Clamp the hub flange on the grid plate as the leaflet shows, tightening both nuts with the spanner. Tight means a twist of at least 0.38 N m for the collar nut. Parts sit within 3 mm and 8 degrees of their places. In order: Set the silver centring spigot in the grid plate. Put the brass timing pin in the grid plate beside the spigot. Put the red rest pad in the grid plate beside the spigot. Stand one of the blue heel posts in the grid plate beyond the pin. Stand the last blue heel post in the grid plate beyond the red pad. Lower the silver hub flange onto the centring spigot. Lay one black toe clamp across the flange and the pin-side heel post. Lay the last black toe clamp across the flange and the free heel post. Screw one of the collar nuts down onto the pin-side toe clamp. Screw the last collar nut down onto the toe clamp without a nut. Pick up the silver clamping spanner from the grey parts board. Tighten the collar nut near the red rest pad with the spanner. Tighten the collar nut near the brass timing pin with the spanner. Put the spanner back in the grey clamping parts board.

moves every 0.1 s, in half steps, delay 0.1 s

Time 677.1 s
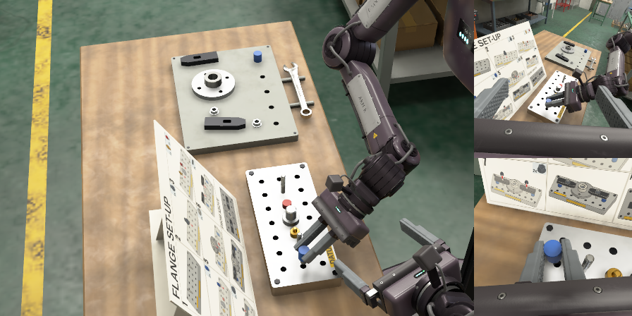C544 R520785475430562465455500589021e553739578 L541712426454528584585487550110e645689400

hold
hold
R501498504
hold
R501498506
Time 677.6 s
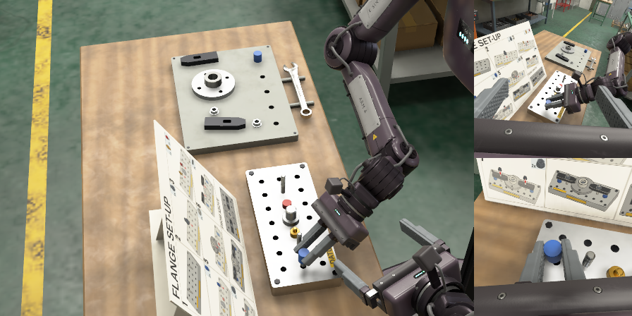C544 R520786475430562465455500589021e554739579 L541712426454528584585487550110e645689400

hold
R501496504
hold
hold
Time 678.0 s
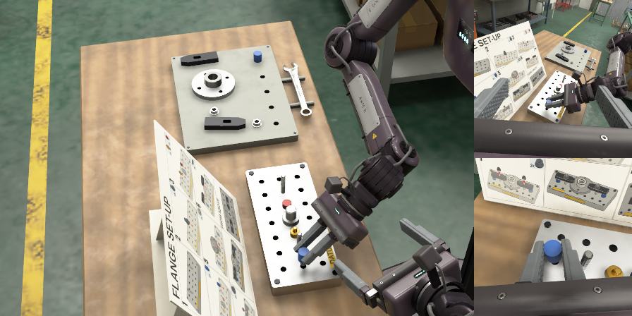C544 R520785476430562465455500589021e553739579 L541712426454528584585487550110e645689400

hold
R504506503
R503512505
R503516505
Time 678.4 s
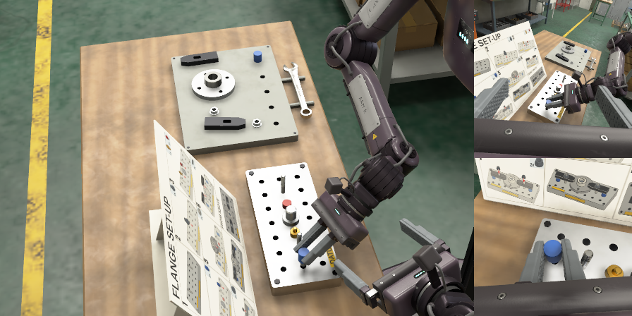C544 R521787476430562465455500589021e554739579 L541712426454528584585487550110e645689400

R501516504
R502520502
R501518504
R503508505
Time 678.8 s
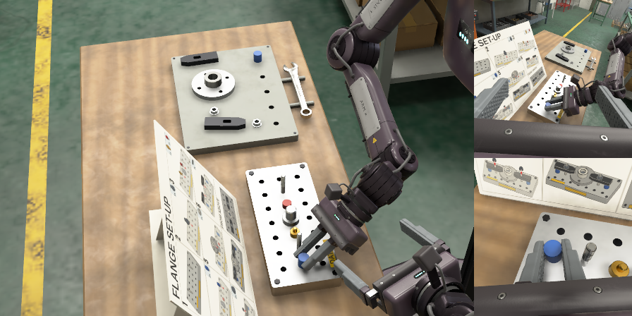C544 R520791476430562465455500589021e555740579 L541712426454528584585487550110e645689400

hold
hold
R503500505500500500511
hold
hold
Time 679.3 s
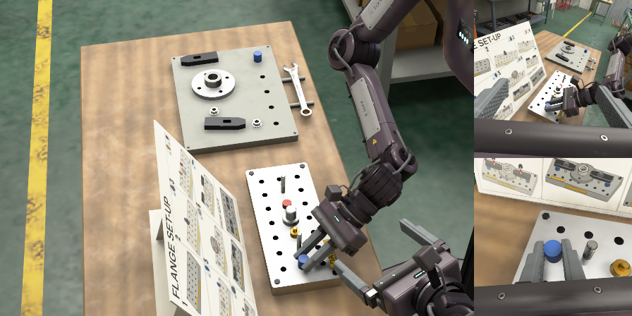C544 R520791476429561464455500589021e555740579 L541712426454528584585487550110e645689400

hold
R502498502
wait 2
R500498502
hold
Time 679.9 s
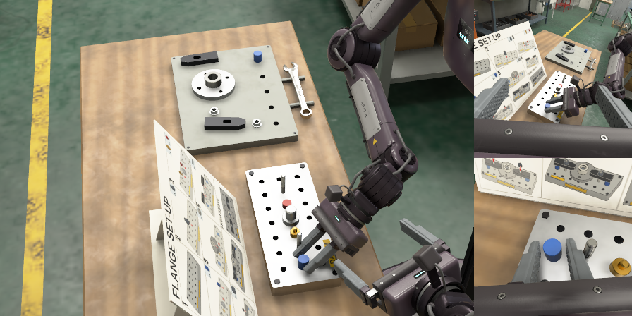C544 R521792476430562464455500589032e556740579 L541712426454528584585487550110e645689400

hold
R502480502
R501460504
R500438512
R498426526500504500504
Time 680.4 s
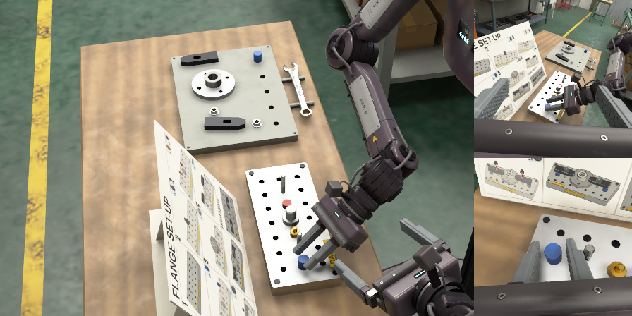C544 R521787476430562464455500589032e554739579 L541712426454528584585487550110e645689400

R495440554500508500500
R493462578500510500500
R490482596500512500500e452452543
R488494606500514498500e454446545
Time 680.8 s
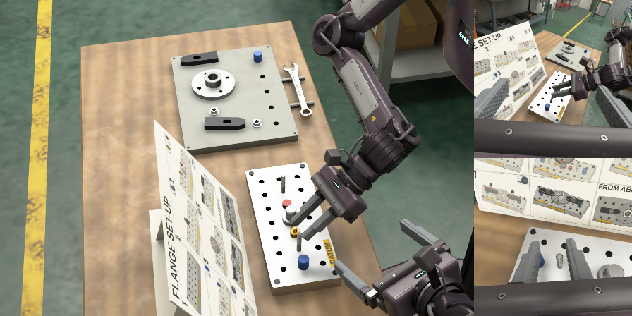C544 R520775487428562467459500591035e546733585 L541712426454528584585487550110e645689400

R485498611502516498500e472458548
R488500609502516500500
R490500594500514500500
R491500578500512500500
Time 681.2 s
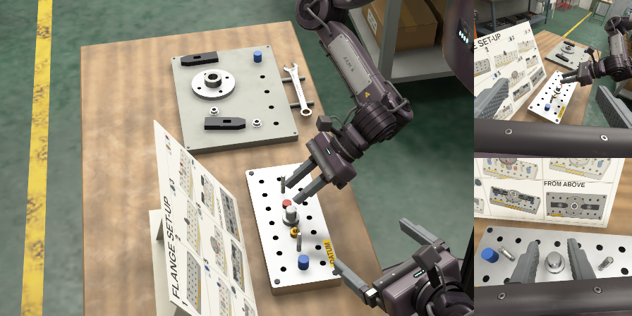C544 R517774512426562476470500595036e539722599 L541712426454528584585487550110e645689400

R494502572500510500500e533508560
R492500582500510500500e550508579
R491500602502514500500e538484587
R487498611500516500500e524454585
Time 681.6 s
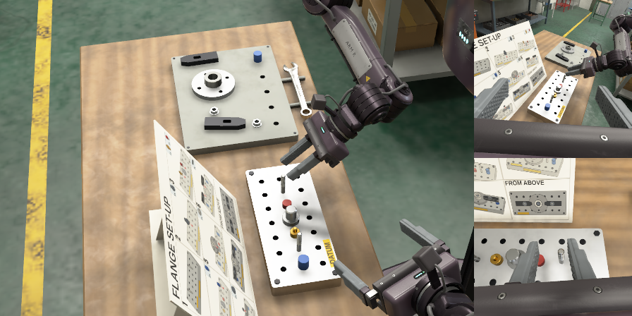C544 R515774526425563481476500597036e545722610 L541713426454528584585487550110e645689400

R487500611500516500500
R488502609500514500500
R490502610500514498500
R491500612500514498500
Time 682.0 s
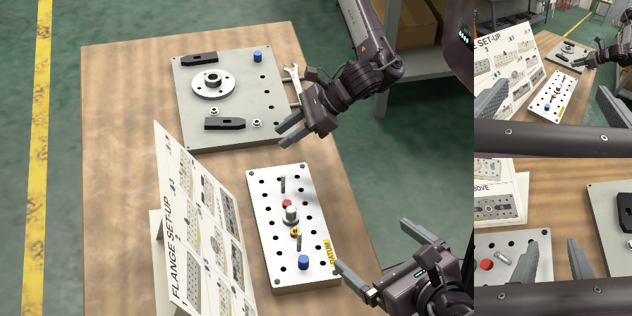C544 R513775551423563490488500599036e551710629 L541712426454528584585487551110e645689400

R491500612500514498500
R492502610500514500500
R490502610500516500500
R490502610500516498500
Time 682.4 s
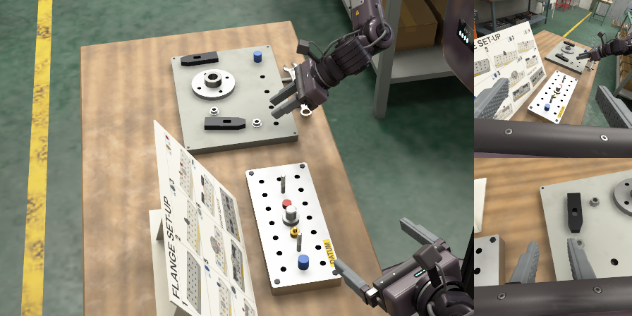C544 R511775578423564500500500600036e562686645 L541712426454528584585487550110e645689400

R490502610500514498500
R492504610498514498500
R492504610498514500500
R490504610500516500500
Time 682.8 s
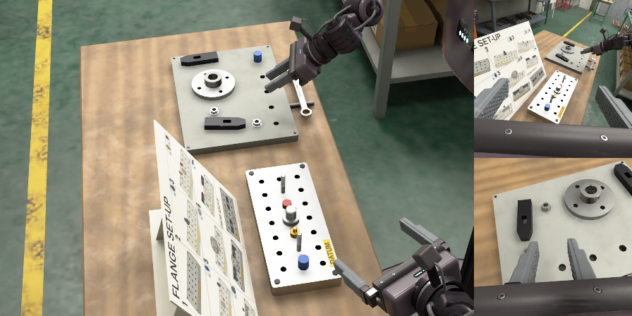C544 R508776599424565507510500600036e568674648 L541712426454528584585487551110e645689400

R490504610500516498500e532462505
R490504610500514498500
R492506608500514500500
R493516600500512500500
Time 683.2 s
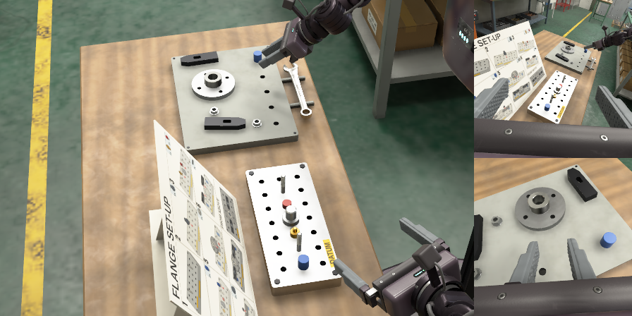C544 R506777624426565516521500598036e575664649 L541712426454528584585487551110e645689400

R493528590500508498500
R495534568500504498500
R496530546500502500500
R498518522
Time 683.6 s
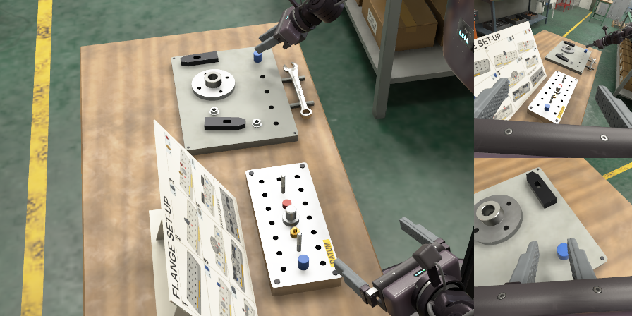C544 R504783644428566520527500596036e574666649 L541712426454528584585487551110e645689400

R503506509
hold
R502498498
hold
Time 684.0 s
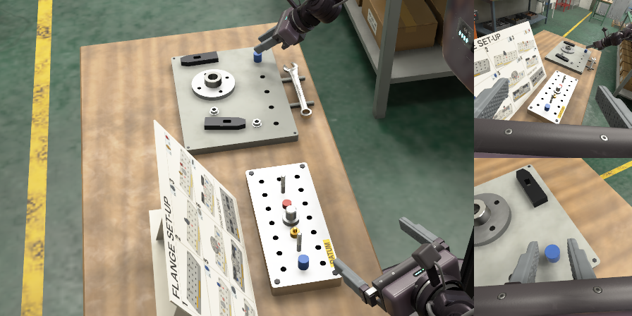C544 R504785646427566521528500596036e573666649 L541712426454528584585487551110e645689400

hold
hold
R501500496
hold
R502498498
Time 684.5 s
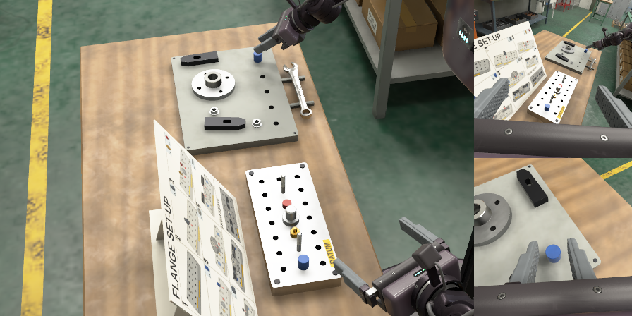C544 R504785646427566521528500596036e573667649 L541712426454528584585487551110e645689400

hold
hold
R498508500
R494518501
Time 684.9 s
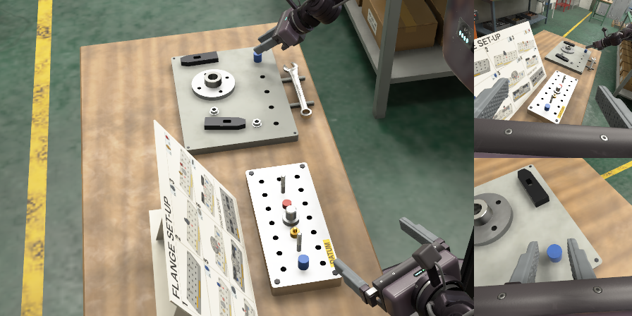C544 R504785646427566521528500596036e573667649 L541712426454528584585487551110e645689400

R491528503
R491536505
R495532503
R502520500
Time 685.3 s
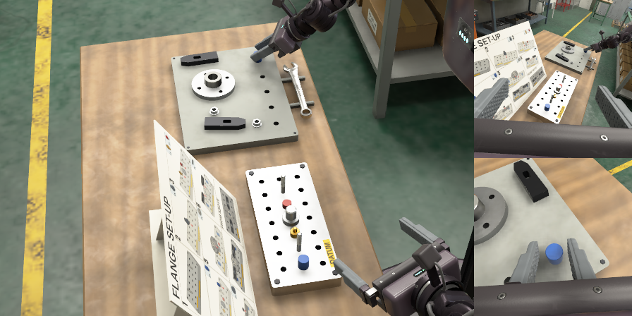C544 R502792646427566521528500596036e570672649 L541712426454528584585487551110e645689400

R504508501
hold
hold
R502498498500500500465
hold
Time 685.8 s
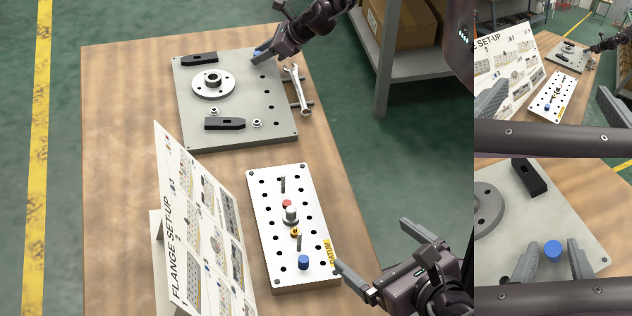C544 R502794646427566521528500596036e568675648 L541712426454528584585487551110e645689400

R500498500
hold
hold
hold
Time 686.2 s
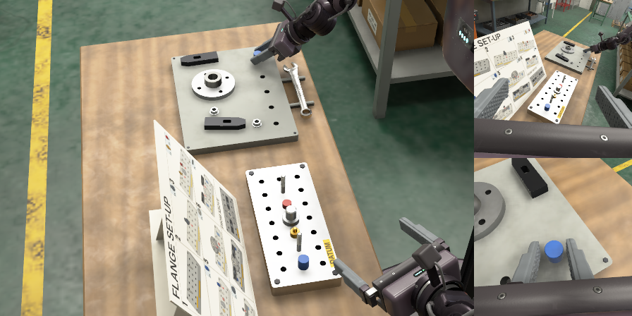C544 R502794646427566521528500596022e568675648 L541712426454528584585487551110e645689400

hold
hold
R502484500
R502466498
R503446496
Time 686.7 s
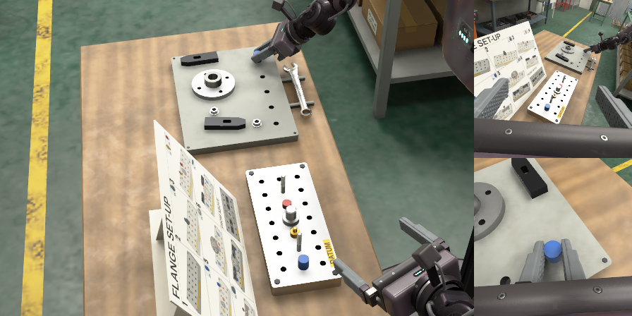C544 R502792646428566521528500596021e570672649 L541712426454528584585487551110e645689400

R504434487500498500500
R506434463500494500500
R507442434500488500500
R509458412500482502500
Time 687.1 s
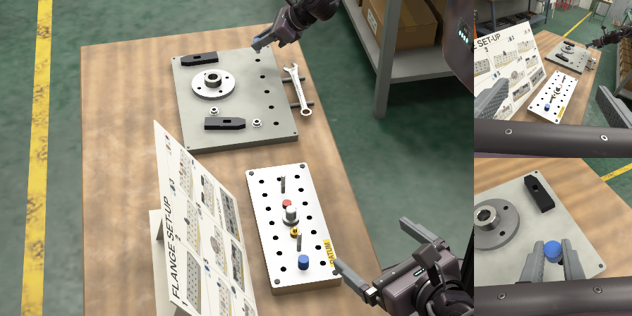C544 R502778640427566518524500597021e576661649 L541712426454528584585487550110e645689400

R511474398500480502500
R510484390500478500500
R511486386500478500500
R513486387500478502500
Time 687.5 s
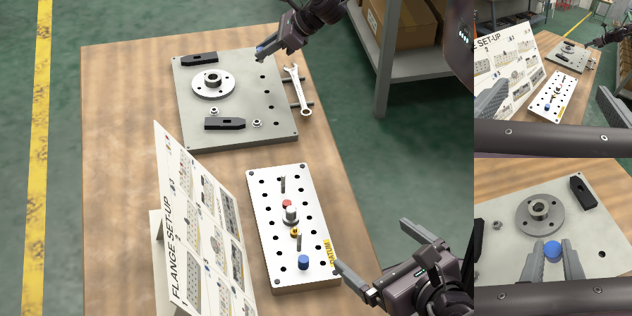C544 R504773617425566507509500600021e575662649 L541712426454528584585487551110e645689400

R515488387500478500500
R513488387500478500500
R513490387500476500500
R513492387498476502500
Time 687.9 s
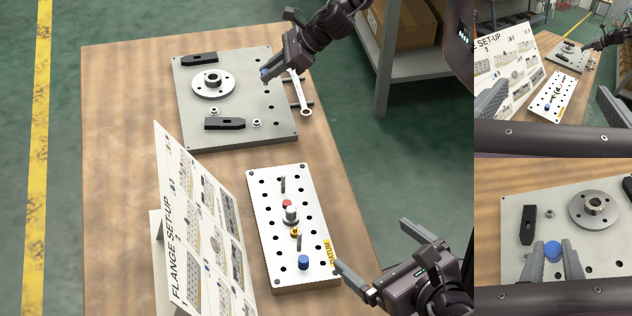C544 R506771595425566496495499600021e571667649 L541712426454528584585487551110e645689400

R513492387498478502500
R515494385500478500500
R515496387500478500500
R515498389498478500500
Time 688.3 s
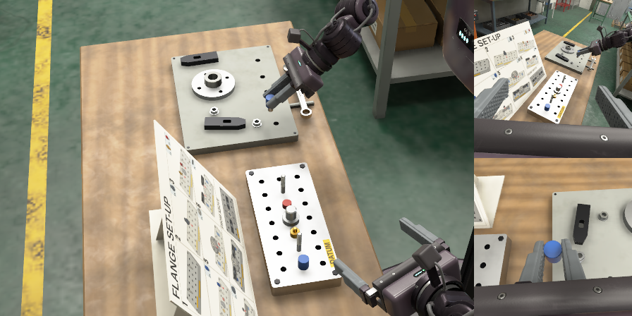C544 R508770566427566482475500597021e563683646 L541712426454528584585487551110e645689400

R515500389500478500500e459564467
R515506397500478500500e456562458
R513518409500480502500
R511546435498486500500
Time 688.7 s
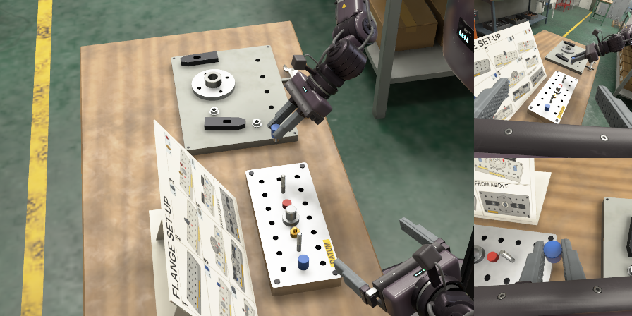C544 R510771542431566470460500592021e554697637 L541712426454528584585487551110e645689400

R509566461498492500500
R505562485
R504546499
R504524503
